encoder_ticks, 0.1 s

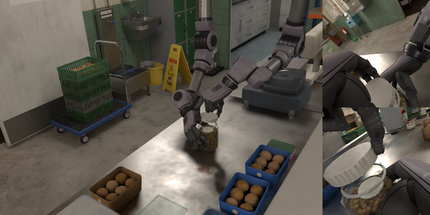R joints 5 -8 39 -93 46 118, 398 44 49, -18 82 -55, 98 21 0, 72, tips 15 3 125, 25 91 127, 5 88 125, -15 90 122, -37 90 109. L joints -13 -8 99 -154 55 127, 389 36 143, 9 -7 -99, -77 63 -11, 58, tips 15 -12 124, 24 -84 125, 5 -87 126, -12 -43 56, -28 -40 51. Torso joints 739. Base. Camera 1254 619 697, -64 -63 -44, -67 74 -8
2100,1962,2488,990,2566,3395,72,15,3,125,25,91,127,5,88,125,-15,90,122,-37,90,109,1899,1961,3178,293,2677,3498,58,15,-12,124,24,-84,125,5,-87,126,-12,-43,56,-28,-40,51,739,0,0,2048

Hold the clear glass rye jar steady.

2100,1962,2487,993,2566,3390,57,18,45,119,24,77,129,5,72,122,-15,85,122,-37,90,109,1898,1964,3156,320,2647,3477,43,19,-54,112,22,-59,121,5,-64,121,-12,-43,56,-28,-40,51,739,0,0,2048
